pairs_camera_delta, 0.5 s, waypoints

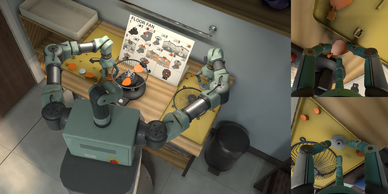R 361 -89 1674, -5 54 84, 94 31 -15, 50, tips 0 -33 147, 29 16 146, -28 16 147. L -222 -136 1696, 0 64 77, -52 -66 55, 46, tips 0 31 147, 27 -16 147, -27 -16 147. Base. Camera 2167, 5 -54 -84

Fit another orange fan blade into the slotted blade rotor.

R: position x=+0 y=+0 z=+0 grip=+1 thumb thumb_x=+0 thumb_y=-1 thumb_z=+0 index index_x=+0 index_y=+0 index_z=+0 middle middle_x=-1 middle_y=+0 middle_z=+0 | L: position x=+2 y=+7 z=+7 grip=+1 thumb thumb_x=+0 thumb_y=+0 thumb_z=+0 index index_x=+0 index_y=+0 index_z=+0 middle middle_x=+0 middle_y=+0 middle_z=+0
